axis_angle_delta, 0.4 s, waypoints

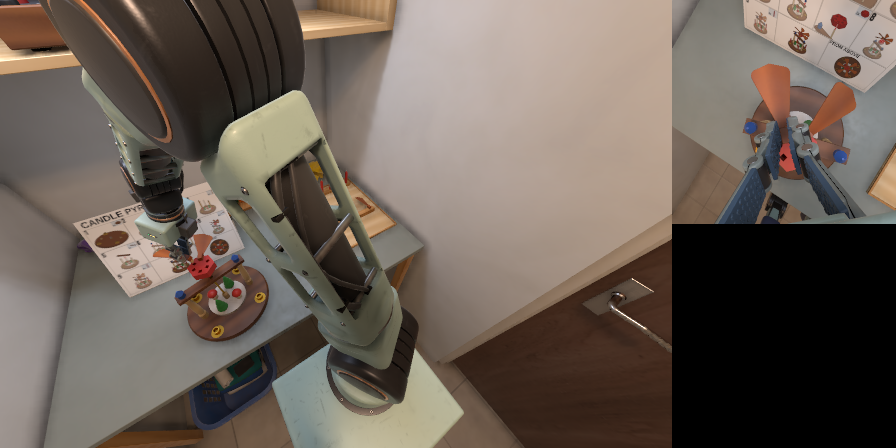R 490 258 296, 24 24 -94, 71 -71 -1, 11. Base. Camera -13 93 789, 57 -35 -74, -53 -85 0

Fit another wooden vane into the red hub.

position: 0.1 -0.1 -0.7; rotation: 0.65 0.74 0.14 2.8; gripper: 0.8
